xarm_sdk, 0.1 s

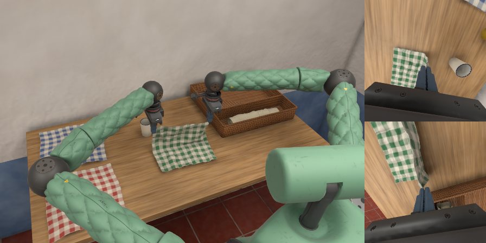R 756 -207 149, 4 -1 -100, 98 -17 4, 1. L 802 60 148, 4 -2 -100, 99 -12 4, 2. Base. Camera -130 466 1019, 67 -40 -63, -48 -87 4
right.set_servo_cartesian([755.8, -207.2, 148.9, 177.9, 0.1, 80.2])
right.set_gripper_position(6)
left.set_servo_cartesian([802.3, 59.6, 148.0, 177.8, 0.8, 83.0])
left.set_gripper_position(12)
base.move(0.0, 0.0, 0.0)

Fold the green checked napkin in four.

right.set_servo_cartesian([727.7, -203.5, 142.1, 176.2, -0.1, 80.2])
right.set_gripper_position(13)
left.set_servo_cartesian([780.7, 56.4, 139.4, 176.3, 0.2, 82.1])
left.set_gripper_position(1)
